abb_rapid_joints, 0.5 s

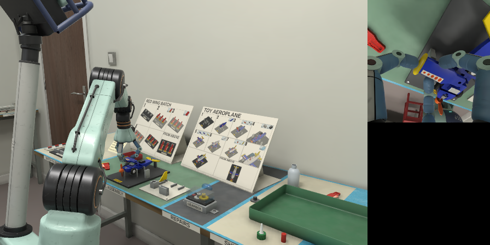R joints -44 38 70 -9 62 139, 431 423 58, 3 2 -100, -2 -100 -2, 34, tips 0 -25 132, 22 13 132, -22 12 132. Torso joints 149. Base. Camera -395 -713 518, 71 67 -21, 68 -73 -2
MoveAbsJ [-44.3,37.7,70.2,-9.5,62.3,139.0], vmax, fine, tool0;
g_MoveTo 34.4;
Set_thumb [0.0,-25.5,132.2];
Set_index [21.9,12.5,132.0];
Set_middle [-21.6,12.5,131.9];
Set_torso [148.8];
Set_base [0.0,0.0,0.0];

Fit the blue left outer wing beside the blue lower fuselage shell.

MoveAbsJ [-44.1,38.1,71.6,-9.5,60.0,139.1], vmax, fine, tool0;
g_MoveTo 19.2;
Set_thumb [0.0,-23.6,130.9];
Set_index [17.1,11.2,130.0];
Set_middle [-16.8,12.1,130.0];
Set_base [0.1,-0.2,0.0];
